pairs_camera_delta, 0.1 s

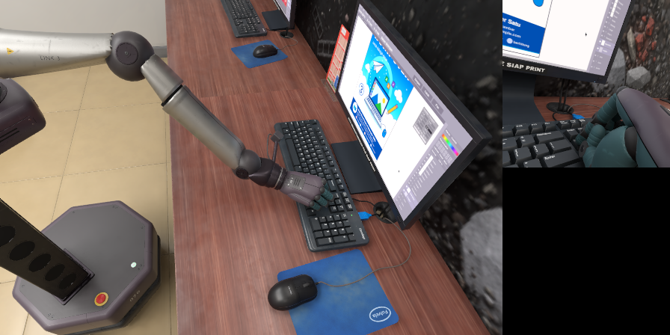R 203 76 757, 67 43 61, 65 8 -76, 0, tips 21 44 80, 17 47 124, 6 43 74, -10 40 66, -22 39 60. Camera 659, 5 -62 -78

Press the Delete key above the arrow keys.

position x=+0 y=-10 z=-13 rotation rx=-0.1 ry=-0.3 rz=+0.3 thumb thumb_x=+0 thumb_y=+0 thumb_z=+0 index index_x=-1 index_y=+1 index_z=+0 middle middle_x=+0 middle_y=+0 middle_z=+0 ring ring_x=+0 ring_y=+0 ring_z=+0 little little_x=+0 little_y=+0 little_z=+0
